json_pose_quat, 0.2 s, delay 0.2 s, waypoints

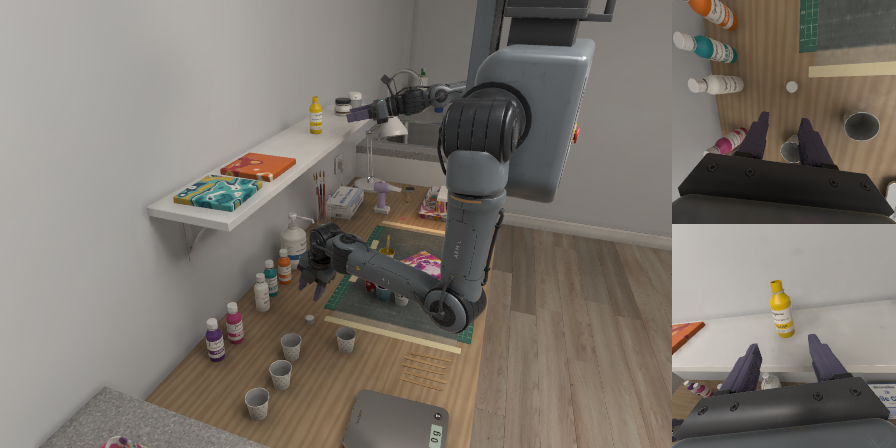R 579 -354 527, 92 30 -26, 31 -95 -1, 66. L 454 125 154, 32 -12 -94, -94 5 -33, 42. Base. Camera -100 968 888, 43 -77 -46, -87 -49 0
{"right": {"position": [0.579, -0.354, 0.527], "rotation": [0.099, -0.784, -0.125, -0.600], "gripper": 0.066}, "left": {"position": [0.454, 0.125, 0.154], "rotation": [0.080, -0.670, 0.721, -0.156], "gripper": 0.042}, "base": [0.000, 0.000, 0.000]}

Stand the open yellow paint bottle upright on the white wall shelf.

{"done": true}
